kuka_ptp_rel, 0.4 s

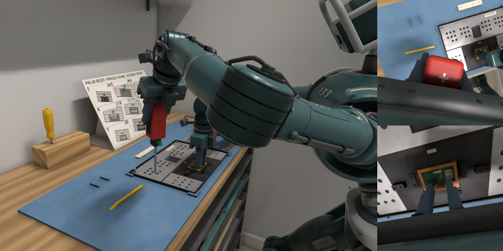R joints 79 14 -86 88 -101 91 -106, 455 -2 27, 0 0 -100, -1 -100 0, 23. L joints 118 54 -101 103 100 -74 19, 514 215 242, 38 -22 -90, -51 -86 0, 42. Torso joints 315. Base. Camera 165 786 458, 38 -86 -33, -91 -42 5

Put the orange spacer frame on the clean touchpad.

R: PTP_REL {A1 0.91, A2 0.10, A3 0.57, A4 0.48, A5 0.83, A6 0.89, A7 0.29}
R: GRIP(25.7)
L: PTP_REL {A1 0.04, A2 0.07, A3 0.02, A4 0.09, A5 0.00, A6 -0.02, A7 0.03}
L: GRIP(31.9)
